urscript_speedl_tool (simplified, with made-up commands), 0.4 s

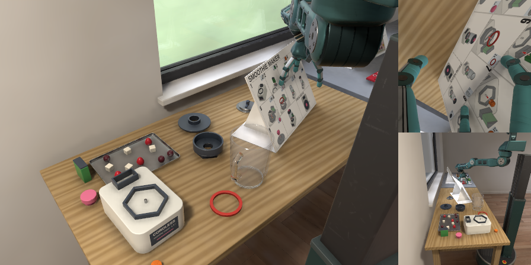R 378 555 1109, -2 100 2, -81 -2 59, 144, tips 0 -81 152, 69 40 153, -70 40 153. Base. Camera 742, -1 59 81, 100 2 0

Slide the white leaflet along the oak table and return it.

speedl(in_tool([0.000, 0.000, 0.000, 0.00, 0.00, 0.00]), a=5)
rq_move(6)
set_thumb([0.000, 0.000, 0.000])
set_index([0.000, 0.000, 0.000])
set_middle([0.000, 0.000, 0.000])
set_base([0.022, 0.000, 0.004])
